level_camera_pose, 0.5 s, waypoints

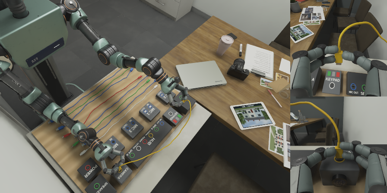R -41 918 177, 75 2 -67, -66 -5 -75, 8, tips 0 -13 129, 12 10 130, -12 14 131. L 253 766 459, 72 43 -54, -60 0 -80, 8, tips 0 15 129, 12 -8 129, -12 -13 130. Base. Camera 1006, 7 84 53, 100 -8 0
R490730294575502433434495425008t500500500i500500500m500500500 L563691365572543446440500420008t500500500i500500500m500500500 B500500500

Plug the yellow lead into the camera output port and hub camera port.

R489736294574507433433495426000t500517488i500487493m500483491 L564692364572543446440500420000t500488493i500508495m500510495 B499500500
